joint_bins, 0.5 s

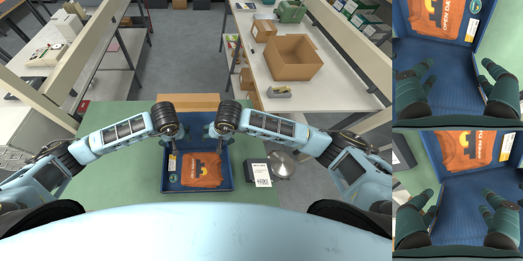R joints 48 36 -72 120 -135 94 172, 396 -87 263, 20 1 -98, 14 99 3, 84, tips 18 -51 131, 19 50 131, -19 51 131, -19 -49 132. L joints 39 33 -65 120 -141 100 172, 390 85 262, 20 0 -98, -20 98 -4, 85, tips 19 50 131, 19 -51 131, -19 -51 131, -19 49 131. Torso joints 920. Base. Head 0 60. Camera 120 0 803, 50 0 -87, 0 -100 0

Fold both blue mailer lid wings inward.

127 145 131 136 134 122 111 194 128 128 128 128 128 128 128 128 128 128 127 128 126 145 131 138 134 123 113 194 128 128 128 128 128 128 128 128 128 128 130 128 128 128 128 128 128 128
